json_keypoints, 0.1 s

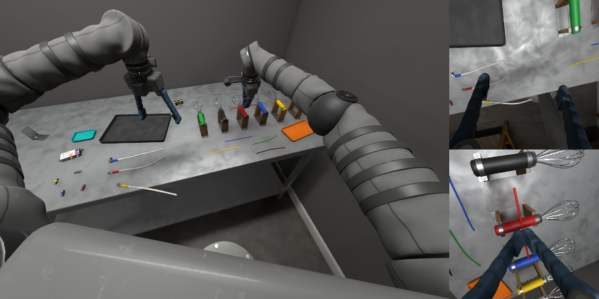R 751 11 125, 30 2 -96, 87 40 28, 0. L 493 320 209, 0 0 -100, 0 -100 0, 124. Camera 95 12 571, 62 10 -78, 16 -99 0
{"right": {"points": [715.3, 9.0, 239.2, 742.0, 6.8, 121.8, 759.5, 14.8, 127.4]}, "left": {"points": [493.5, 319.7, 328.8, 493.5, 247.7, 208.8, 493.5, 391.7, 208.8]}}

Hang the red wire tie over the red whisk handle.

{"right": {"points": [715.3, 9.0, 226.8, 742.0, 6.8, 109.4, 759.5, 14.8, 115.0]}}
